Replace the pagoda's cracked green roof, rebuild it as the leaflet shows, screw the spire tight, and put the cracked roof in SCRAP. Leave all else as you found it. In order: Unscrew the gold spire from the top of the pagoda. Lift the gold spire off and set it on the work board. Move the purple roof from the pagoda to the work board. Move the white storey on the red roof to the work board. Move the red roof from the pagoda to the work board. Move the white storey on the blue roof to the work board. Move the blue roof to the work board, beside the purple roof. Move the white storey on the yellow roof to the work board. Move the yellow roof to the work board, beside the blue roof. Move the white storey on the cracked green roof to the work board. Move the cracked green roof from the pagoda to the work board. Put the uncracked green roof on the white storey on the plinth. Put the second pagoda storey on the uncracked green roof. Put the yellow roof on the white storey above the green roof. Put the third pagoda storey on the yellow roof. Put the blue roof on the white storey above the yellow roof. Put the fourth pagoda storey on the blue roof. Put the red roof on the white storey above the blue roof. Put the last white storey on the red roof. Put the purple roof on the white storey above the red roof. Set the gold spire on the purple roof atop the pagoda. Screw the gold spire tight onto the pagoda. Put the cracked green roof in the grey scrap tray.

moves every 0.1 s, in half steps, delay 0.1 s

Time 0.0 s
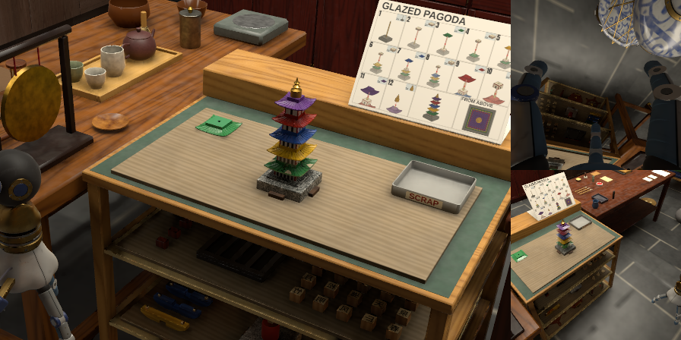C530 R425692464500600501421500561142t500418647i571541647m429541647e357616420

hold
R500496500
R500484500e500484500
R500468500e500466500
R500456500e500458500
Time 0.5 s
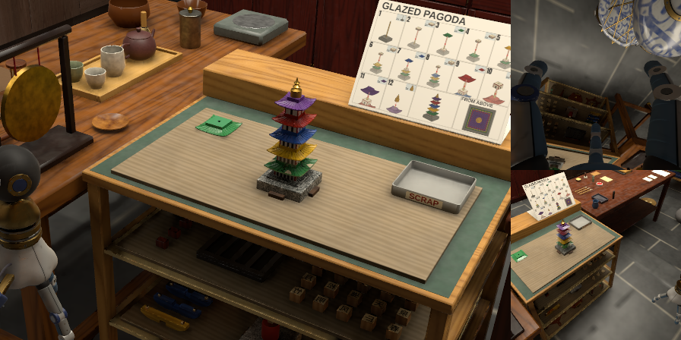C530 R425688464500600501421500561142t500418647i571541647m429541647e357612420

R500448500e498458499
R500450500e500458500
R500458500e500458500
R500460500e500460500
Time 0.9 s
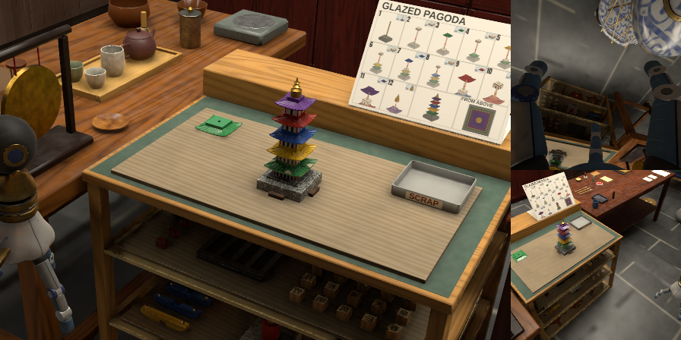C530 R425678464501600501421500561142t500418647i571541647m429541647e356605420

R500460500e500460500
R500460500e500460500
R500462500e500460500
R500464500e502460501
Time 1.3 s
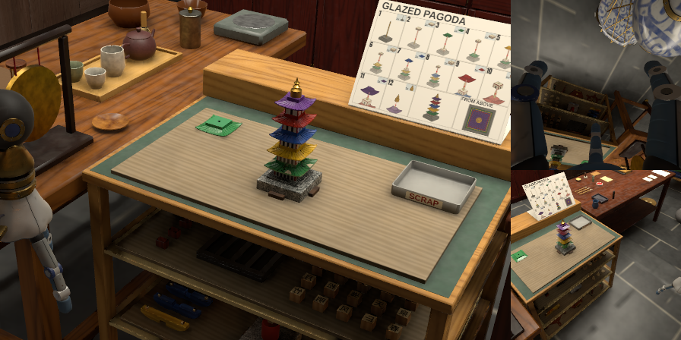C530 R425669464500600501421500561142t500418647i571541647m429541647e357597420

R500472500e502460501
R500486500e502474501
hold
hold
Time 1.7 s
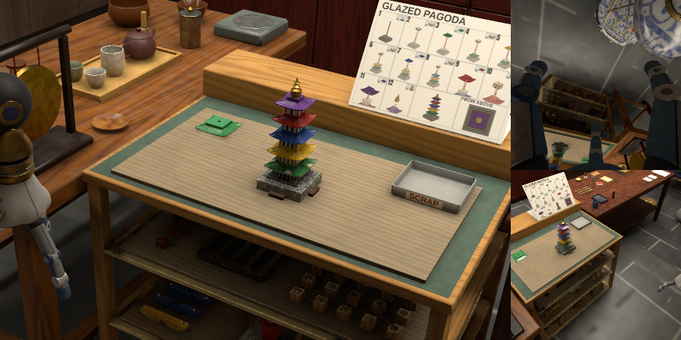C530 R425665464500600501421500561142t500418647i571541647m429541647e357589420

hold
hold
R500484500
R500472500
R501468498
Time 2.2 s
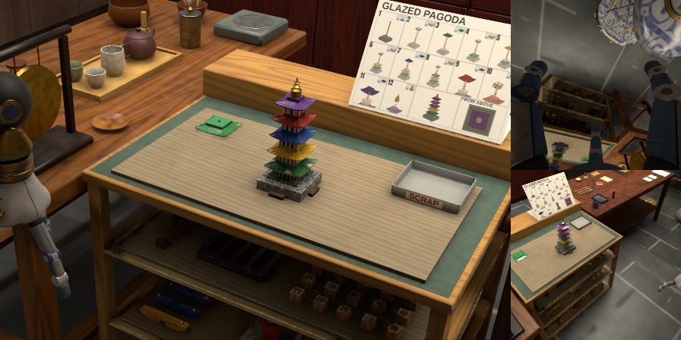C530 R425662464500600501421500561142t500418647i571541647m429541647e356589420

R500470500
R500482500
R500494500
hold
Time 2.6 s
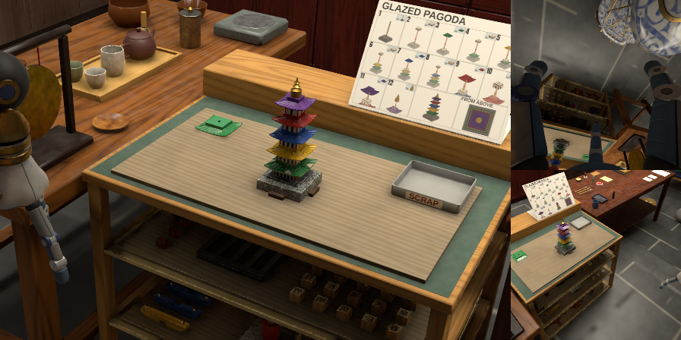C530 R425658464501600501421500561142t500418647i571541647m429541647e356589419

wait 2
B502500500
B505499500
B508499501
B511499502
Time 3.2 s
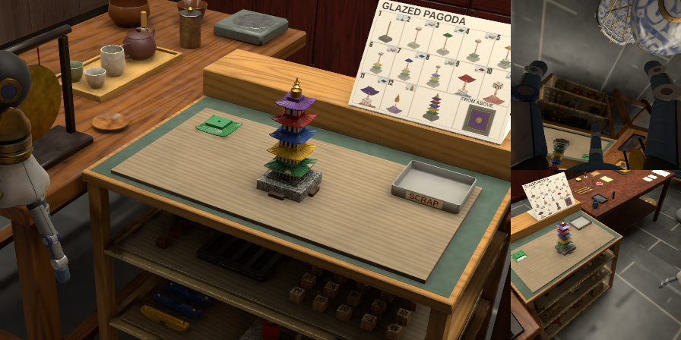C530 R425658464500600501421500561142t500418647i571541647m429541647e357589420

B514498502
B518498502
B521498502
B524497502
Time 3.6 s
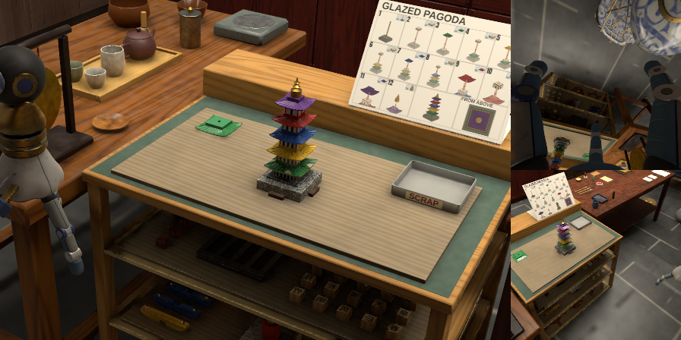C530 R430658470500600501420500561142t500418647i571541647m429541647e363589427

B526497503
B529496503
B532496503
B535496504
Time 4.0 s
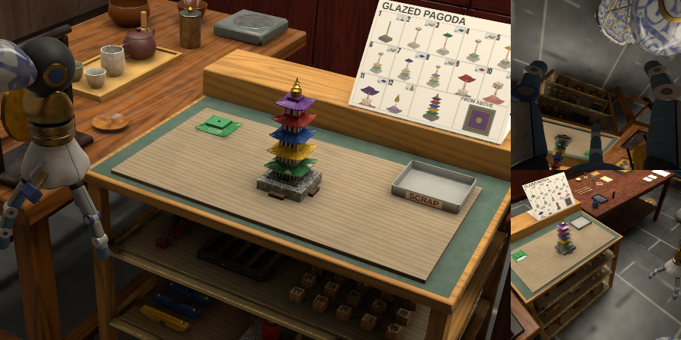C530 R438657479500600501420500560142t500418647i571541647m429541647e372589436

B538496504
B540495504
B541495504
B543495505
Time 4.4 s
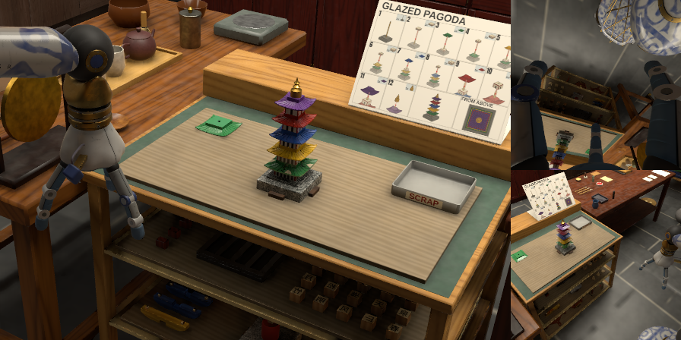C530 R450658493500600501419500559142t500418647i571541647m429541647e384589449

B545495505
B547495505
B548495505
B549494505
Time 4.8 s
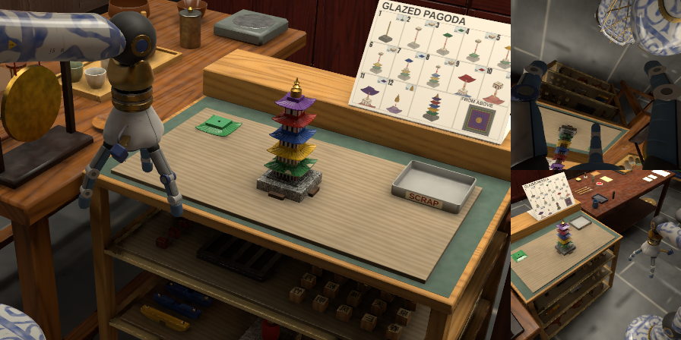C530 R462658509500600501418500558142t500418647i571541647m429541647e397589464

B549494505
B550494505
B551494505
B551494506
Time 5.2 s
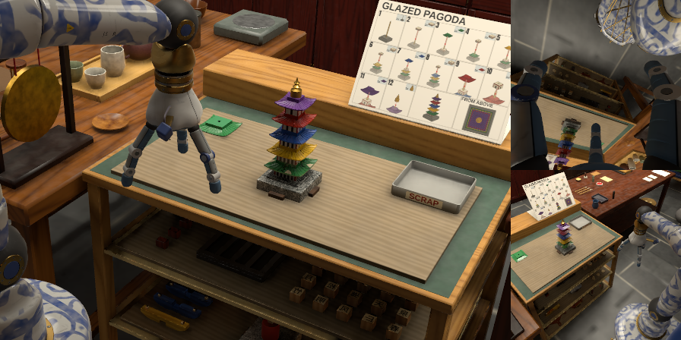C530 R474657524500600501418500557142t500418647i571541647m429541647e408589476

B551494506
B551494505
B551495505
B550495505
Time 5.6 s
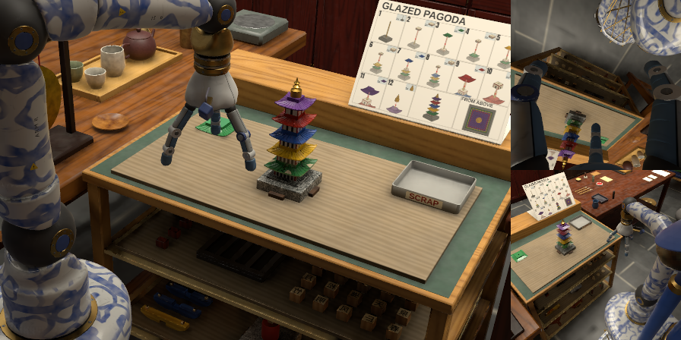C530 R490658545500600501417500555142t500418647i571541647m429541647e427589498

B549494505
B548494505
B546495505
B545495505
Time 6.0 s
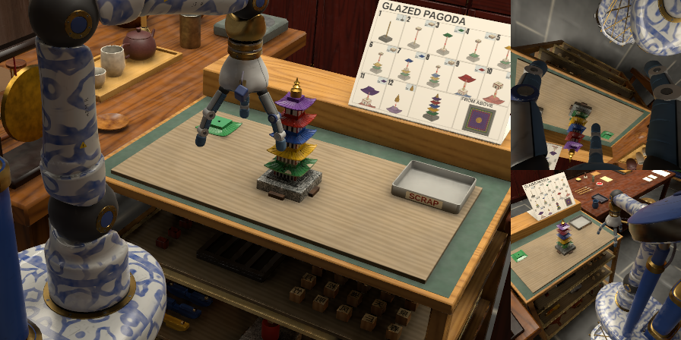C530 R503658563500600501416500554142t500418647i571541647m429541647e440589515

B544495505
B541495504
B539495504
B537496504
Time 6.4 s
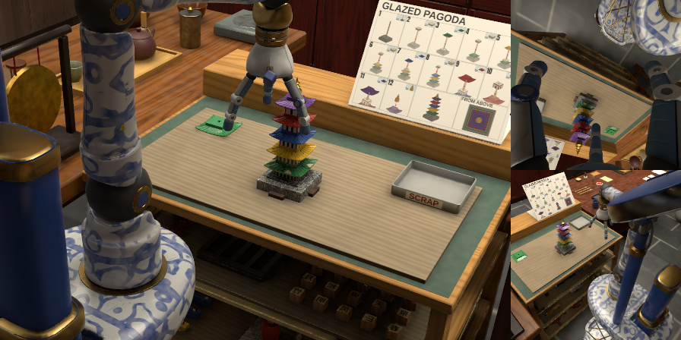C530 R513658577500600501415500553142t500418647i571541647m429541647e449589526

B535496504
B533496504
B530496503
B526497502
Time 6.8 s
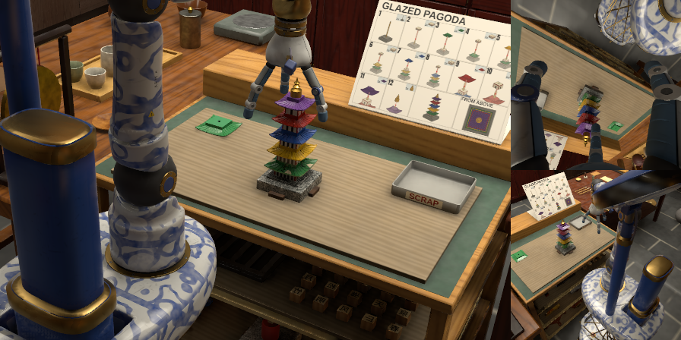C530 R522658590500600501414500552142t500418647i571541647m429541647e459589538

B523497502
B521498503
B518498502
B515498501
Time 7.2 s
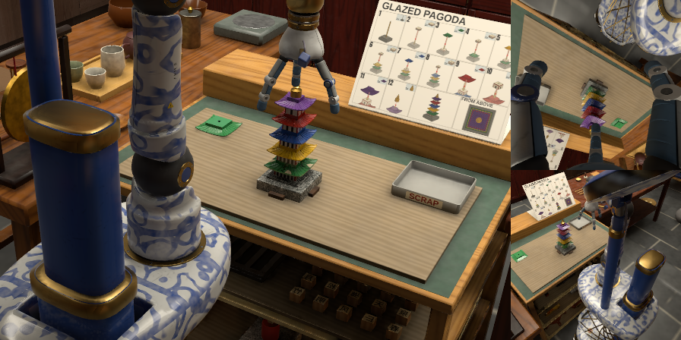C530 R529658600500600501414500551142t500418647i571541647m429541647e466589548

B511499501
B508499501
B505499501
hold
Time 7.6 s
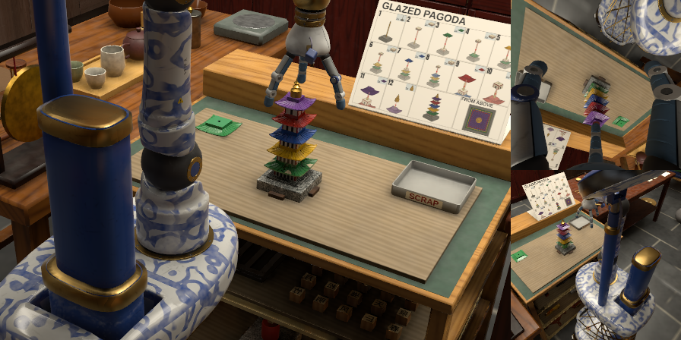C530 R531658604500600501414500551142t500418647i571541647m429541647e469589551

hold
R499498507500520500500t500501500i499500500m501500500
R502496520500544500500t500507500i494497500m506497500
R501494530500570500500t500512500i490494500m510494500
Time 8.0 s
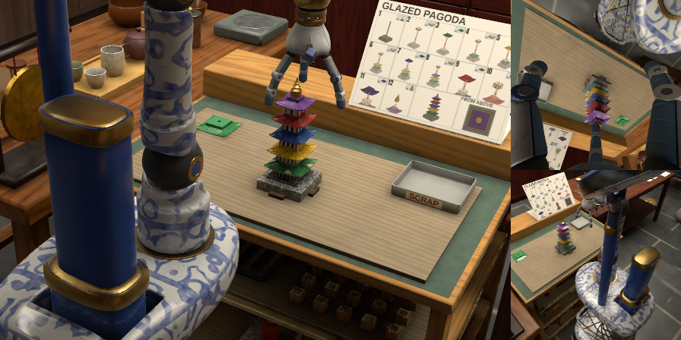C530 R531657605500600501420500560142t500419647i570541647m430541647e470589553

R499492538500592500500t500511500i490494500m509494500
R501492543500600500500t500509499i491495499m509495499
R502494544500602500500t500506500i491495500m509495500
R502494541500604500500t500505500i491494500m510495500
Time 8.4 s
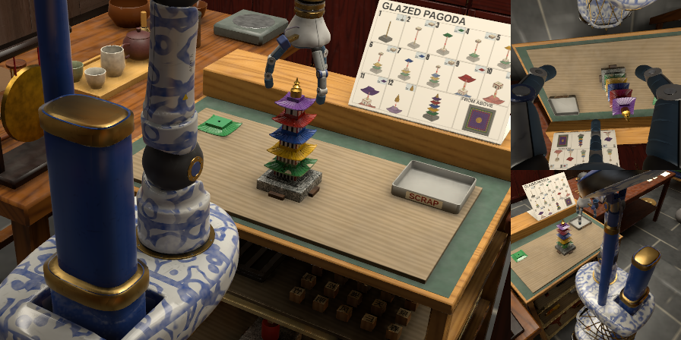C530 R531656612500600500467500594121t500431647i559534647m441534647e472589557

R500494540501604498500t500505500i490494500m510494500
R500496540501604498500t500507500i490494500m510494500
R502498538503604500500t500508500i490495500m510494500
R500498537503602500500t500508500i490494500m510494500
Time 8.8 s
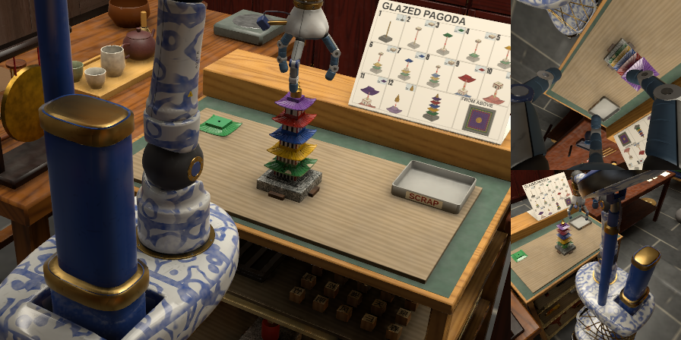C530 R531655621501600500544500590099t500438647i548527647m452528647e475589563

R500498537500602500500t500508500i490494500m510494500
R500500540500604500500t500508500i490494500m510494500
R501504543501604498500t500509500i489494500m511494500
R501504545501604498500t500510500i490494500m510494500
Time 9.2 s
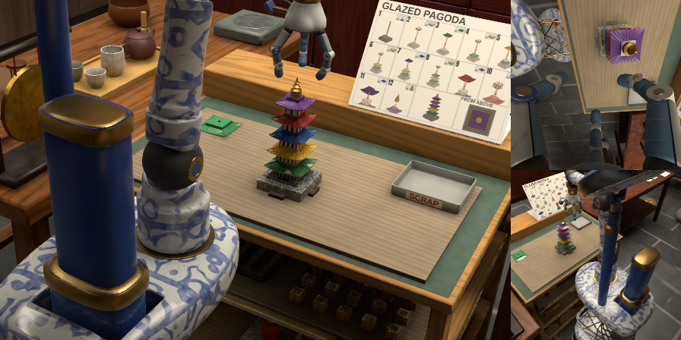C530 R531654630500600500595500532075t500448647i537521647m464521647e478590569

R501504548501602498500t500512500i495497500m505497500
R501508548500602500500t500512500i496498500m504498500
R500510547500604500500t500512500m502499500
R501510545501604498500t500510498i485491495m515491495
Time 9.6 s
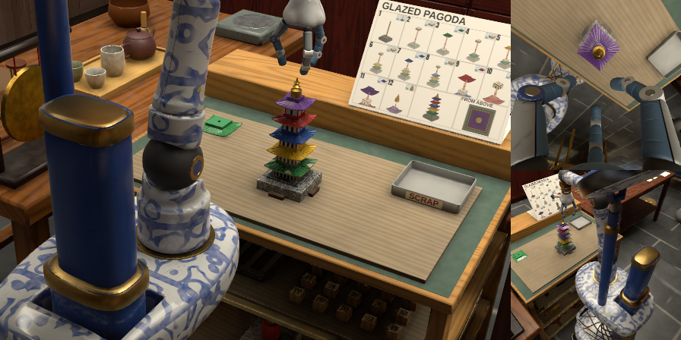C530 R531656640500600499590500455053t500462647i528516647m472516647e481592577

R501510543501598498500t500502500i499499500m501499500
R501508533501578498500t500501500
R502506523501556498500t500500501
R498504512501528498500
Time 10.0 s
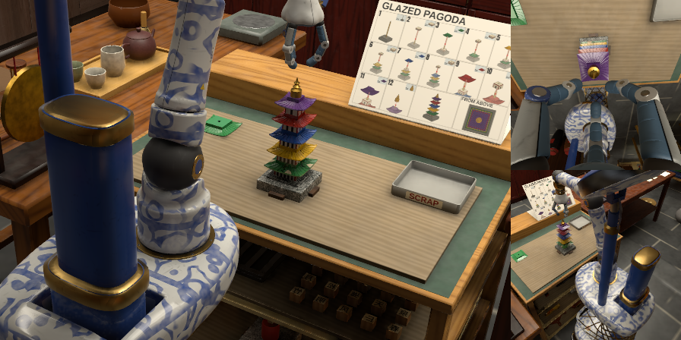C530 R531658649500600500539500408040t500469646i523513646m477513646e483595584

hold
hold
R501498498500500500500
hold
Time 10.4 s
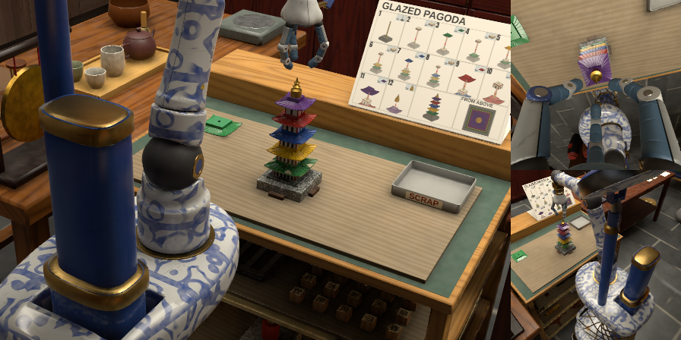C530 R531658651500600500527500404044t500470647i526515647m474515647e483595585

R500500500500502500500t500503500i498499500m502499500
R500506500500508500500t500506498i492496497m508496497
R500512500500518500500t500502500i498499500m502499500
R498518499500532500500t500507498i491495497m509495497
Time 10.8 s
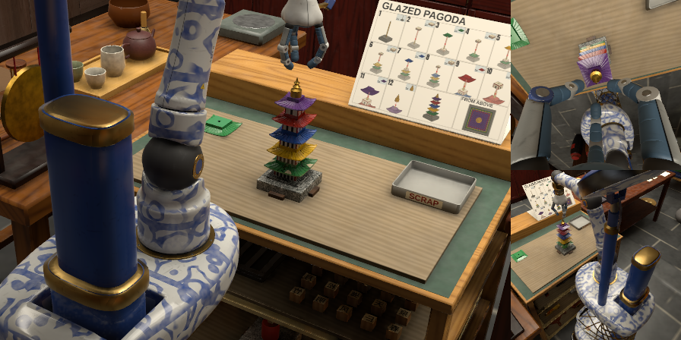C530 R531659651500600500522500402036t500474646i522513646m478513646e483595585

R500522497500542500500t500499501i502501501m498501501
R500526497500544500500
R500528497500540500500
R498538499500526500500
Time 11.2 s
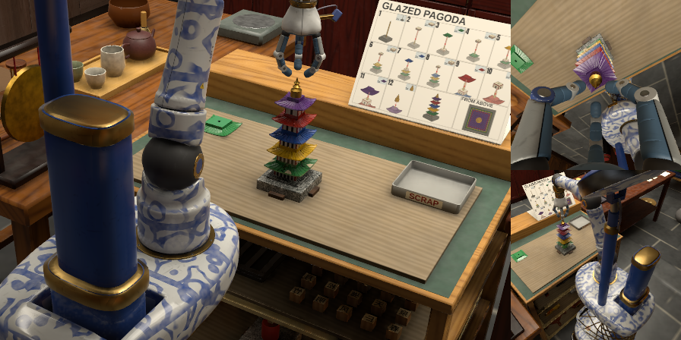C530 R531665650500600500491500400035t500474646i522513646m478513646e482595586

R500548500
R500548500501502498500
R500538500
R498520499500500500500
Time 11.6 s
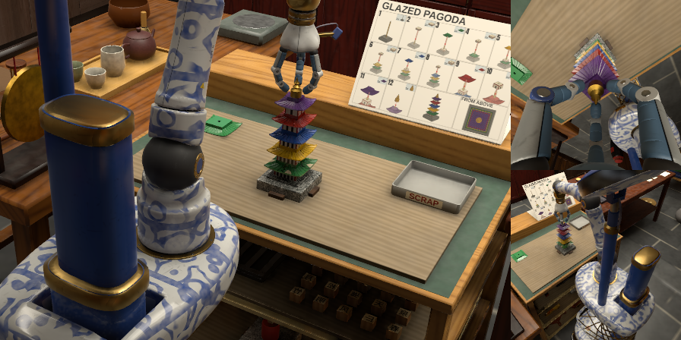C530 R531675650500600500483500401037t500473647i523513646m477513646e482596587

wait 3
R500500500
Rt500503500i498499500m502499500
Rt500505500i496498500m504498500
Rt500505500
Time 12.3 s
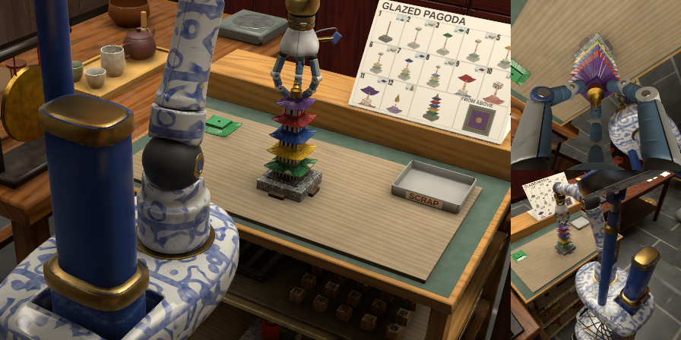C530 R531676650500600500483500401037t500474647i523513646m477513646e482596587

Rt500505500i496498500m504498500
Rt500505500i496498500m504498500
Rt500505500i496498500m504498500
Rt500505500i496498500m504498500
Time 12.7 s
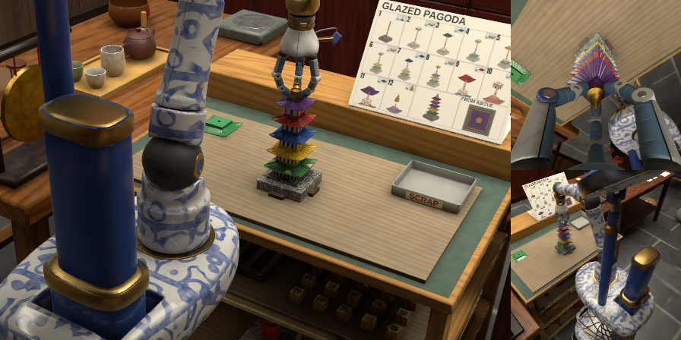C530 R531676650500600500483500401024t500481647i518510646m482511646e482596587

Rt500500499i499499500m504498500
Rt500504498i496497498m503498498
Rt500510495i489493494m511493494
Rt500517492i482489489m517490489
Rt500518491i481489488m519489488
Rt500517492m518489489
hold
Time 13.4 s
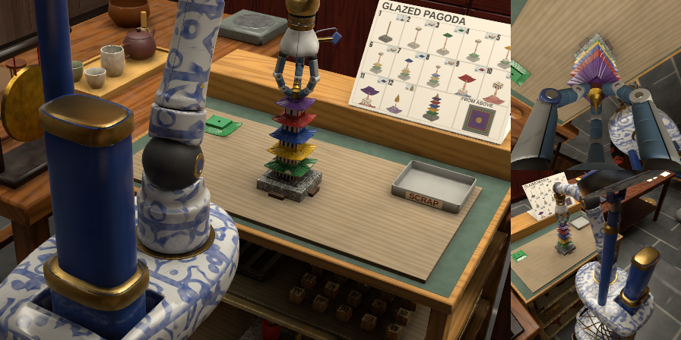C530 R531676650500600500483500401019t500483646i515509646m485509646e482596587

Rt500516492
Ri482488489m517488489
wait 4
R501496498
hold
hold
R500496500500472500500
R500496500500442500500
R500496500500414500500
R498496499500394500500i485486490
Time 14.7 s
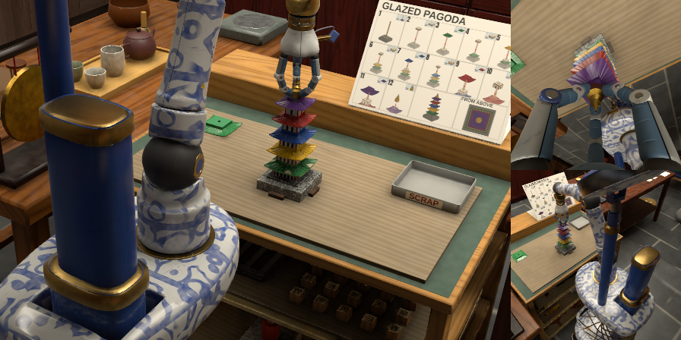C530 R531676650500600500504500400019t500483646i514511645m484508646e483596587

R498496499500386500500
R498496499500384503500
R498496499500384503500
R498496499500382500500
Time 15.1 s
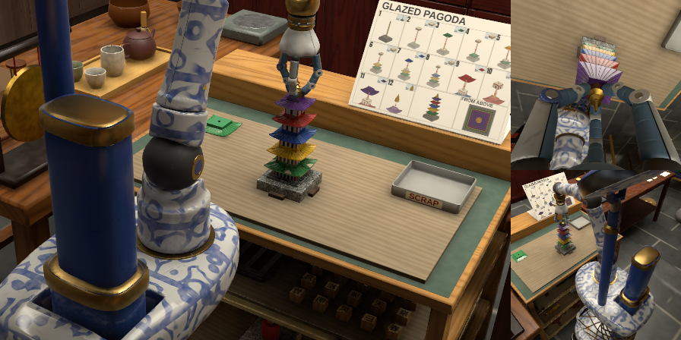C530 R531676650500600500584500445019t500483646i514510646m485508646e485596585

R498496499500382500500i485485489m519490489
R501496498499384502500
R501496498499384502500
R498496499502384501500
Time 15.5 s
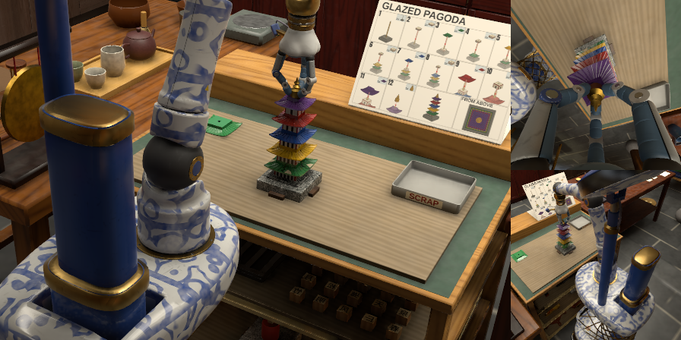C530 R531676650500600500598500520019t500483646i515509646m485509646e486596585

R498496499502384501500
R500496500500384500500
R500496500500384500500
R498496499499382502500
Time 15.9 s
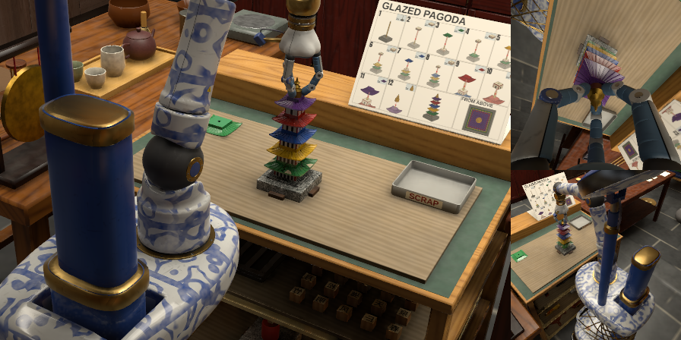C530 R531676650500600500536500593019t500483646i515509646m485509646e489596583

R500496500499382502500
R500496500500384500500
R500496497500384500500m517489490
R501496498500384500500
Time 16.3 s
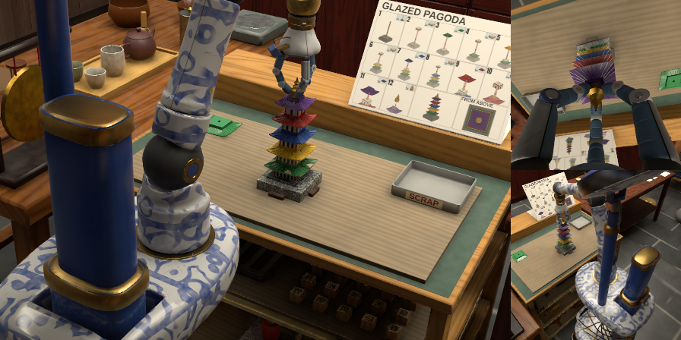C530 R531676651500600500450500587019t500483646i515509646m486509645e491596582

R501496498500384500500
R500496500500384500500
R500496500499384502500
R501496498499386502500
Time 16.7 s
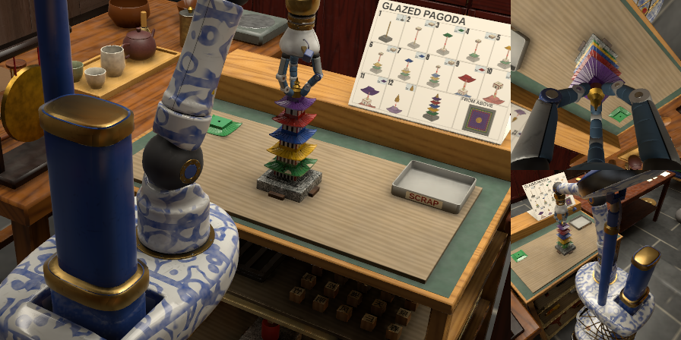C530 R531676651500600500404500527019t500483646i515509646m486509646e492596581

R501496498502406501500
R501496498502430501500
R500496500500462500500
Rm517488489
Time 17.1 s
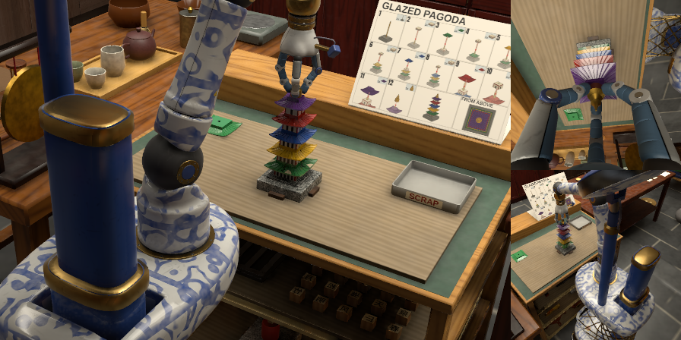C530 R531676650500600500410500457019t500483646i515509646m485509646e494596580

hold
R501496498500500500500
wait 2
Rt500512494i487489492m513490492
Rt500504498i496496498m505497498
Rt500499500i501500500m499500500
Rt500499500i501501500m499501500
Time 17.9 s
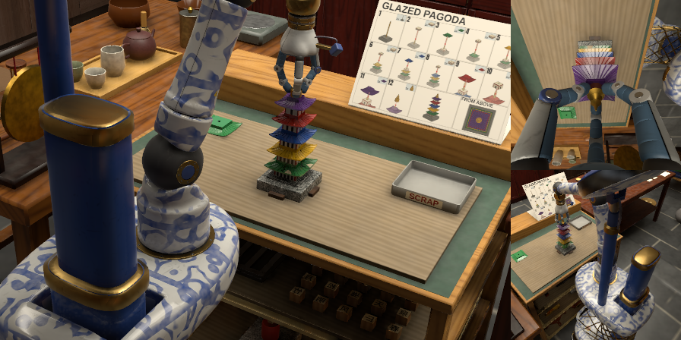C530 R531676650500600500412500452021t500482647i516510646m484510646e494596580

Rt500498500i502501500m499501500
Rm499501499
R500500500t500494500i505502500m496502500
Rm495502500
hold
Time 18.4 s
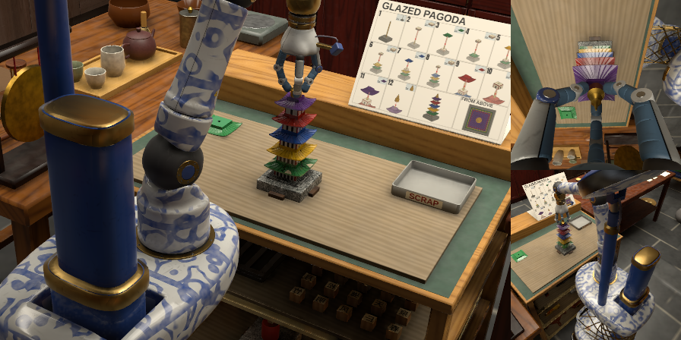C530 R531676650500600500412500453029t500477647i519511646m481512646e494596580

hold
R499500502500504500500
R500500500500528500500
R500500500500556500500
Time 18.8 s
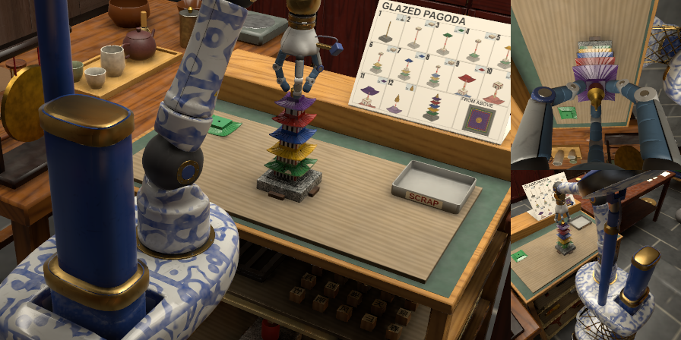C530 R531676650500600500411500454035t500475647i522513646m478513647e494596580

R500498500500584500500
R500498500500604497500
R500500500498614499500
R500500500500616500500
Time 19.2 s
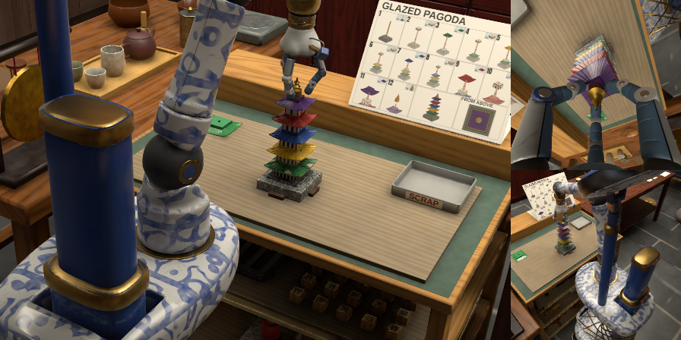C530 R531676650500600500401500512035t500475647i522513646m478513647e492596581

R500500500500616500500
R498498499500616500500
R500498500500616500500
R500500500498616499500
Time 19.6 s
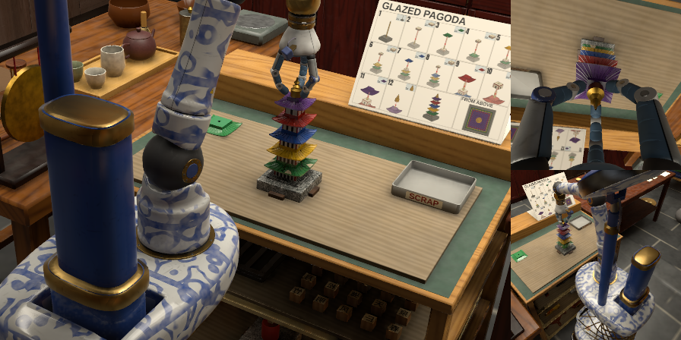C530 R531676650500600500456500590035t500475647i522513646m478513647e490596582

R500500500498616499500
R500500500501616498500
R501500498501616498500
R500500500500616500500
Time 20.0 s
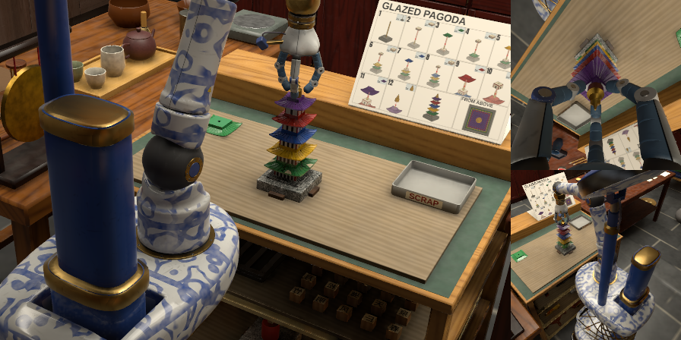C530 R531676651500600500532500595035t500475647i522513646m478513647e488596583

R500500500500616500500
R501500498500616500500
R501500498500616500500
R500500500498616499500
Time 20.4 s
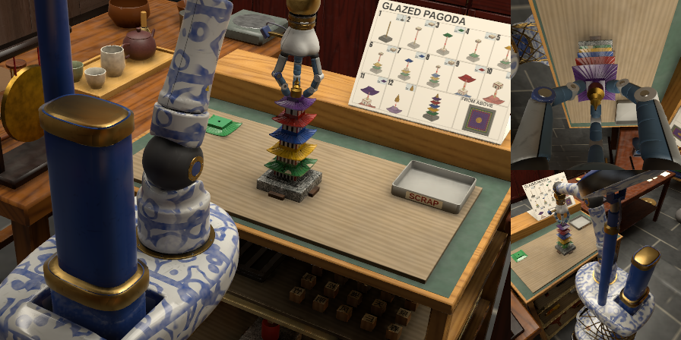C530 R531676650500600500593500535035t500475647i522513646m478513647e486596585

R499498502498616499500
R500498500501618498500
R501500498501616498500
R498500499498616499500
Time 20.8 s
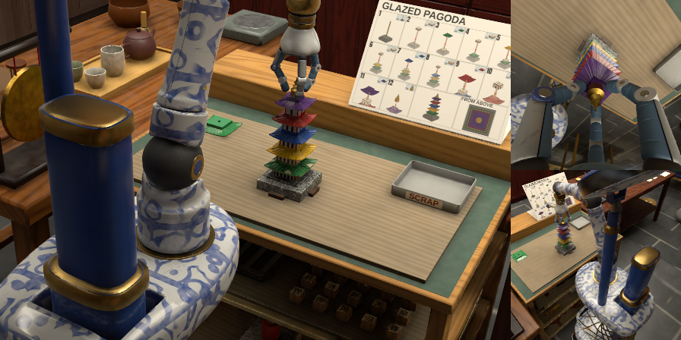C530 R531676651500600500586500449035t500475647i522513646m478513647e484596586

R500500500498616499500
R500500500501612498500
R500498500501594498500
R500498500500570500500
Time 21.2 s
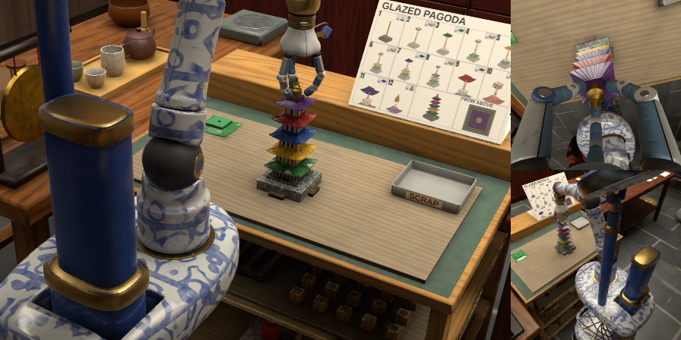C530 R531676650500600501508501400035t500475647i522513646m478513647e482596587

R500500500500538500500
hold
hold
hold
